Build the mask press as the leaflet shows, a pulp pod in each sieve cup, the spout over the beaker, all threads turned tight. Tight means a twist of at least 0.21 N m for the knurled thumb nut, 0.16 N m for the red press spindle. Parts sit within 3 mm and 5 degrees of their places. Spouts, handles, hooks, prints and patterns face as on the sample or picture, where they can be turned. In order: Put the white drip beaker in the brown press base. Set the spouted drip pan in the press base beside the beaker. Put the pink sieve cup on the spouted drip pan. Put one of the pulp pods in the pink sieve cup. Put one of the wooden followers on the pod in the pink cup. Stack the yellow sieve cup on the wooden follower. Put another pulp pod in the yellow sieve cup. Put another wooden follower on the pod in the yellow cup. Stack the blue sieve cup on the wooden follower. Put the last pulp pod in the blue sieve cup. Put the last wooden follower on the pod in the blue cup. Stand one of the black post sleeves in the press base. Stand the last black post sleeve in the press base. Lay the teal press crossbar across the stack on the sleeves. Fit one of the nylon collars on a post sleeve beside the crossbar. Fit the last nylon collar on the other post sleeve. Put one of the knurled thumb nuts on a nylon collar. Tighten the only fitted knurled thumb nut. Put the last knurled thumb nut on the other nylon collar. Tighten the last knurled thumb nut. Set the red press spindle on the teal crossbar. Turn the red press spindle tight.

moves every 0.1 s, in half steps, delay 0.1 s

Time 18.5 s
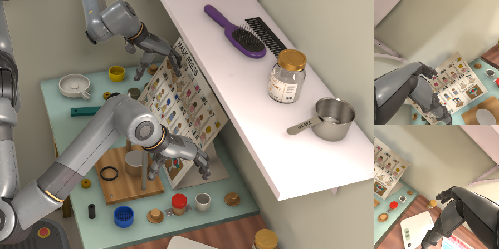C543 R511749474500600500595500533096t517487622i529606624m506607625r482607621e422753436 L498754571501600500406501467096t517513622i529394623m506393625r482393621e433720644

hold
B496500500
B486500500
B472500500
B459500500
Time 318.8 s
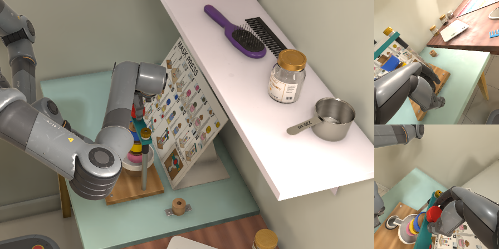C543 R485774555500600500480500598039t517519624i526575625m506575624r487540566e469721446 L447819535500600501401500512034t517479624i526428625m506428625r487460566e388762620

R500500500500548500500t501510498i500494499m500496499r500500497
R499498502500578500500r500500497
R499498502500588500500
R499498504501590498500r500500497
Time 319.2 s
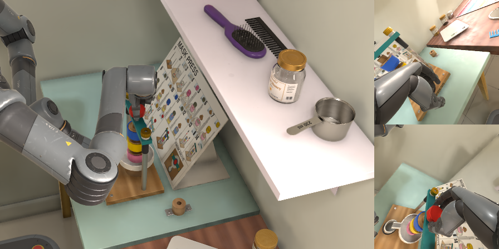C543 R485774555500600500512500599037t517520623i526574624m506573624r487540562e467723443 L447819535500600501401500512034t517479624i526428625m506428625r487460566e388762620

R499498504501592498500
R500496504501578498500
R500496504501544498500r500501498
hold
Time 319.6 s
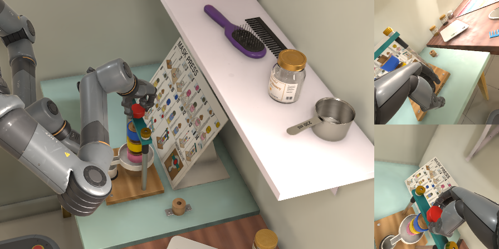C543 R485774554500600500564500577037t516520623i526574624m506573624r487540559e463735446 L447819534500600501401500512034t517479624i526428625m506428625r487460566e388762620

hold
Rt503513498m500496499r500501499
Rt504523495i499490498m500492498r500501500
R501496503500502500500t505534490i499485497m500486496
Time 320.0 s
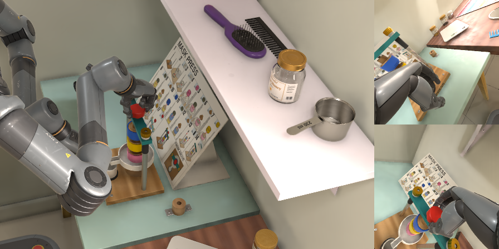C543 R485774555500600501573499568037t516519623i526573624m506573624r487542557e463736447 L447819534500600501401500512034t517479624i526428625m506428625r487460566e388762620

R501496503500528500500
R501496503500562500500t505535489i499483496m500485495r500501499
R500496504500554500500
R500496504498524499500
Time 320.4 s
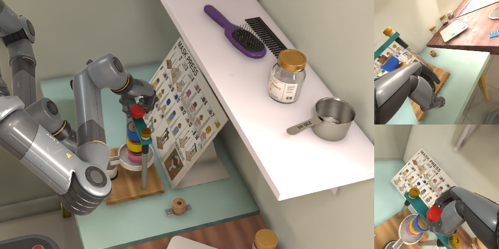C543 R485774554500600501586500551035t516521623i526573625m506572624r486543557e462740451 L447819534500600501401500512034t517479624i526428625m506428625r487460566e388762620

R501496503498506499500t507535489
hold
hold
hold
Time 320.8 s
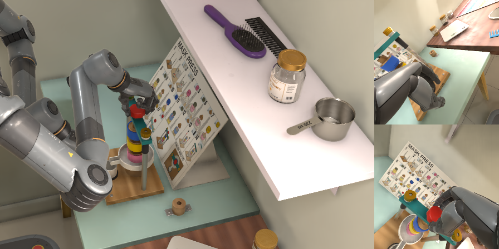C543 R485774554500600501591500541035t516521624i526572625m506572624r486543556e462742454 L447819534500600501401500512034t517479624i526428625m506428625r487460566e388762620

R501496503500538500500
R501496503500574500500
R500496504498558499500
hold
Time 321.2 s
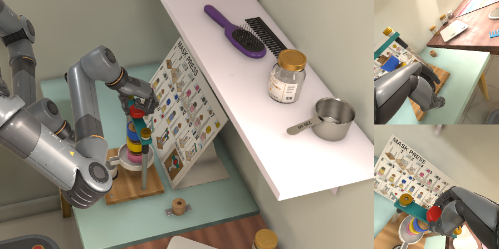C543 R485774554500600501597500523035t517521624i526572625m506572624r486543556e462746461 L447819534500600501401500512034t517479624i526428625m506428625r487460566e388762620

hold
hold
hold
hold
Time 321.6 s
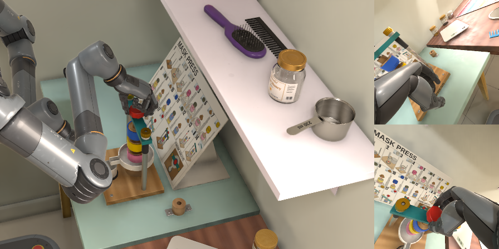C543 R485774554500600500600500506035t516521624i526572625m506572624r486543556e461748464 L447819534500600501401500512034t517479624i526428625m506428625r487460566e388762620

R501496503500496500500t503518496i499491498m500492498
R501496503500490500500t501500500i500499500m500499500
R501496503500488500500t500499500i500501500m500501500e509488488
R500496504500480500500t500499500i500502500m500502500
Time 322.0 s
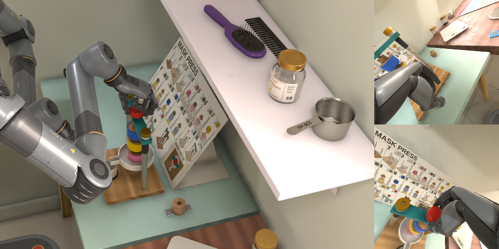C543 R485774554500600501600500507036t516520624i526573625m506572624r486543556e461747463 L447819534500600501401500512034t517479624i526428625m506428625r487460566e388762620

R499498502500450500500t500499500i500502500m500502500
R500500500500418500500t500499500i500503500m500503500
R500502496500400500500t500493499i501508500m500508500r500498504
R500502496499396502500t500493499i501506500m500507500r500497506
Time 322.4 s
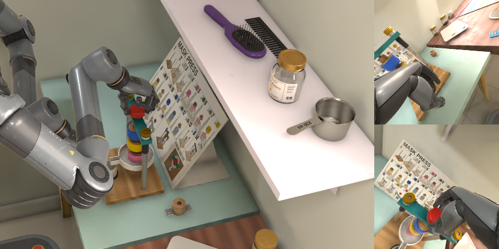C543 R485774555500600500590500543042t517516624i526575625m506575624r486543556e463742454 L447819535500600501401500511034t517479624i526428625m506428625r487460566e388762621

R501500496499398502500t500495500m500504500r500497507e511428446
R503500499502398501500t500499500r500499506
R502500501502400501500t500502500r500500504
R503500499502402501500r500500503
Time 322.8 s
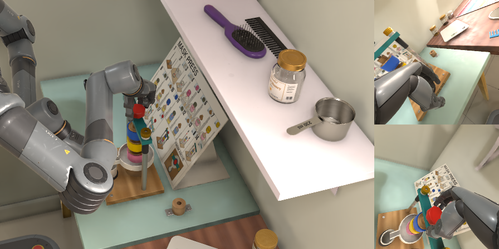C543 R485774555500600499536500593054t517510624i527581625m506581625r487540564e465728443 L447819534500600501401500512034t517479624i526428625m506428625r487460566e388761620

R503500497499400502500
R503500499499398502500r500500501
R499498502501396503500
R499496502501400503500
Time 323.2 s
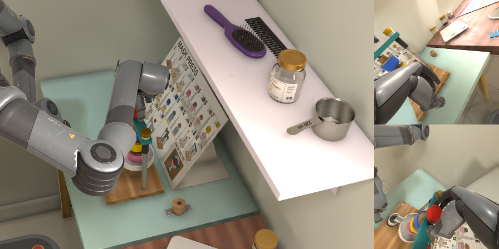C543 R486774554501600499474501596052t517512623i527581625m506581625r487540566e471719449 L447819534500600501401500512034t517479624i526428625m506428625r487460566e388761620

R499496502501434503500
R497498501499474502500
hold
hold
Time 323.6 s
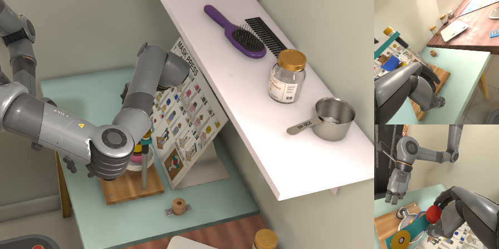C543 R485774555500600500425500567052t517512623i527581625m506581625r487540567e475720459 L447819535500600501401500512034t517479624i526428625m506428625r487460566e388761620

hold
hold
Rt500505500i500495500m500495500
Rt500511500i499490500m500489500
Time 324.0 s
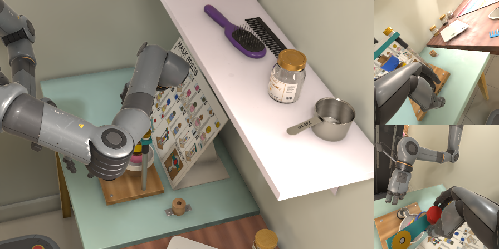C543 R485774555500600500425500567052t517512623i527581625m506581625r487540567e475720459 L447819535500600501401500512034t517479624i526428625m506428625r487460566e388761620

Rt500512500i499488500m500488500
Rt500511500i499489500m500490500
Rt501502499i500497499m500498499
Rt502516497i499492498m500493497r500500498
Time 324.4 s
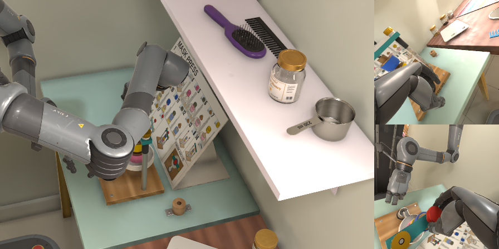C543 R485774555500600500425500567037t516519624i526574625m506573625r487540567e475720459 L447819535500600501401500512034t517479624i526428625m506428625r487460566e388761620

Rt503529492i499486496m500488495r500500497
Rt503532490i499483496m500485494
R501500498500516500500t503533489i498481495m500482494r500500497
R500500500500550500500i498480495r500500497
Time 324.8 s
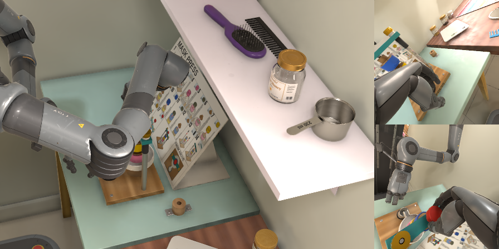C543 R485774555500600500425500567035t517521623i526574625m506572625r487540564e475720459 L447819535500600501401500512034t517479624i526428625m506428625r487460566e388761620

R500500500500562500500
R500498500503538499500r500500497
hold
R500500500500500500500
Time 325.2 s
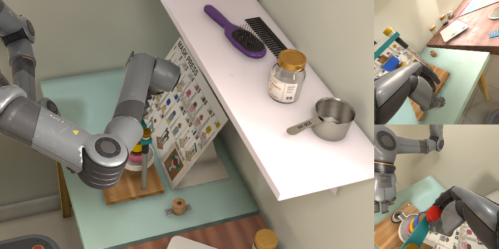C543 R485774555500600500451500587035t516522623i526573625m506572625r487540561e472720451 L447819534500600501401500512034t517479624i526428625m506428625r487460566e388761620

Rt505533489r500501498
hold
hold
R502500501500540500500r500501498
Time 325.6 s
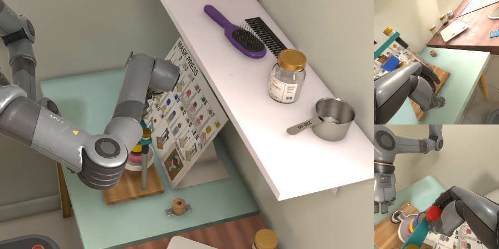C543 R485774555500600500451500587035t516521623i526573625m506572625r487541558e472719451 L447819535500600501401500512034t517479624i526428625m506428625r487460566e388761620

R500500500500574500500
R498498499502558501500
R499498502502522501500
hold
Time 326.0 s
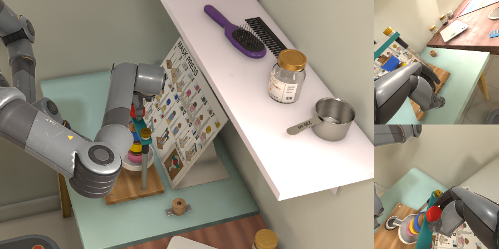C543 R485774555500600501485499599035t516521623i526573625m506572625r487542557e469719445 L447819534500600501401500512034t517479624i526428625m506428625r487460566e388761620

hold
hold
R500500500500538500500
R500500500500574500500
R499498502500560500500
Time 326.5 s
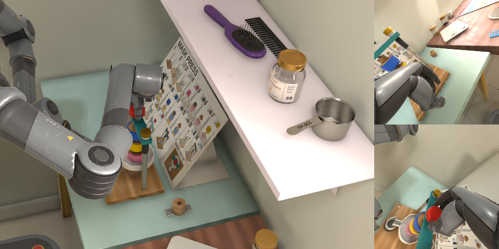C543 R485774555500600500495500600035t517521624i526573625m506571625r487542556e468719444 L447819535500600501401500512034t517479624i526428625m506428625r487460566e388761620

hold
Rt512534489i499483495m500482493r500501500
hold
hold
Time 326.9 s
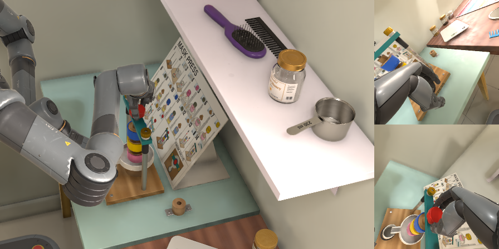C543 R485774555500600500520500598035t510520623i526571625m506572625r487542556e467722442 L447819535500600501401500512034t517479624i526428625m506428625r487460566e388761620

R504498500501504498500t511528493i499487497m500486495
Rt504511498i500495499m500494498
Rt500499500i500501500m500501500
Rt500499500i500501500m500501500
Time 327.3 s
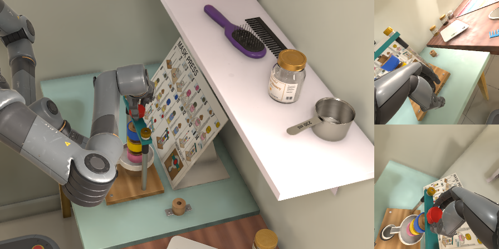C543 R485774555500600501521499598035t511520623i526571625m506572625r486543556e467722442 L447819535500600501401500512034t517479624i526428625m506428625r487460566e388761620

Rt500499500i500502500m500502500
Rt500499500i500502500m500503500
Rt500495500i500505500m500505500r500499501
Rt503491500i501510500m500510500r500499505
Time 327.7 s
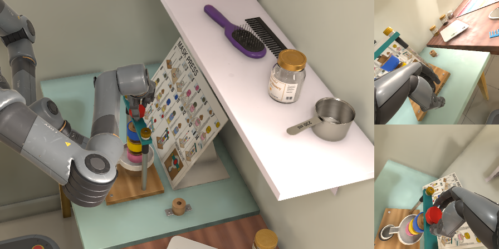C543 R486774555500600501522499598041t511517623i526575625m506575625r486543556e466722442 L447819535500600501401500512034t517479624i526428625m506428625r487460566e388761620

Rt505488500i501513500m500513500r500497506
Rt505492500i501509500m500509500r500498507
Rt503496500r500499505
Rr500500504
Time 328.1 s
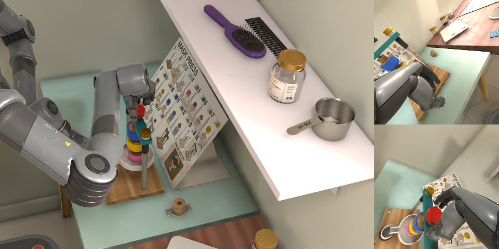C543 R485774555500600501522499598064t515506623i527587625m506587625r487540563e466722442 L447819535500600501401500512034t517479624i526428625m506428625r487460566e388761620

R500498500
R500482500
R497462501
R487440512
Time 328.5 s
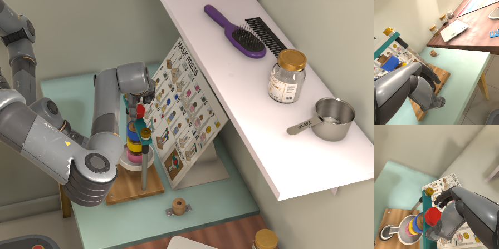C543 R485771555500600501522499598065t516506623i527587625m506587625r487540566e467722442 L447819535500600501401500512034t517479624i526428625m506428625r487460566e388761620

R471424523
R460420536
R453426542
R461444534
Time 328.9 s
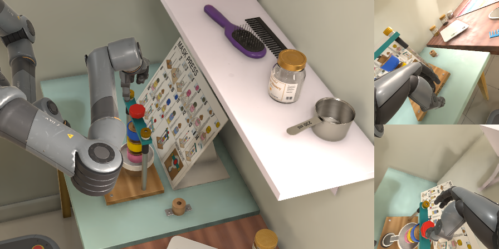C543 R480758559500600501522499598065t516506623i527587625m506587625r487540566e470717445 L447819534500600501401500512034t517479624i526428625m506428625r487460566e388761620

R473462524
R487480512
hold
hold
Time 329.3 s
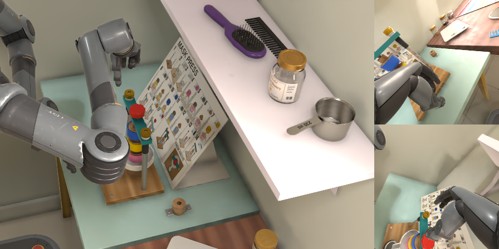C543 R474749565500600501522499598065t516506623i527587625m506587625r487540566e473715451 L447819535500600501401500512034t517479624i526428625m506428625r487460566e388761620

hold
L496490490
L492480477
L490476470
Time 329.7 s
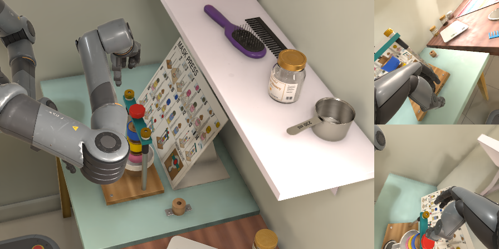C543 R474749565500600501522499598065t516506623i527587625m506587625r487540566e473715451 L447818533500600501401500512034t517479624i526428625m506428625r487460566e388762620

L491478473
L495486485
hold
L500500500
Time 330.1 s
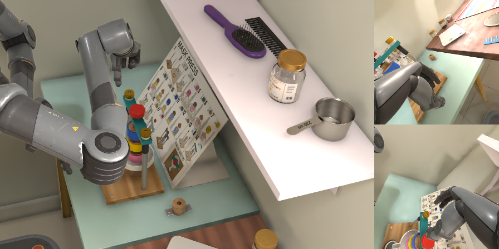C543 R474749565500600501522499598065t516506623i527587625m506587625r487540566e473715451 L445814529500600501401500512034t517479624i526428625m506428625r487460566e389764616

hold
hold
hold
hold
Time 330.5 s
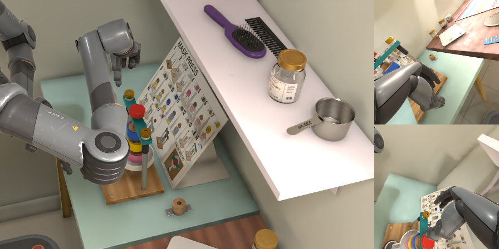C543 R474749565500600501522499598065t516506623i527587625m506587625r487540566e473715451 L445814529500600501401500512034t517479624i526428625m506428625r487460566e389764616

hold
hold
hold
hold
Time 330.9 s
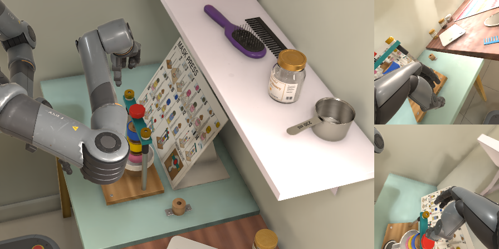C543 R474749565500600501522499598065t516506623i527587625m506587625r487540566e473715451 L445814529500600501401500512034t517479624i526428625m506428625r487460566e389764616

hold
hold
hold
hold
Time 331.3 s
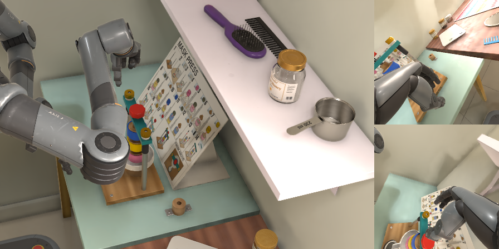C543 R474749565500600501522499598065t516506623i527587625m506587625r487540566e473715451 L445814529500600501401500512034t517479624i526428625m506428625r487460566e389764616

done
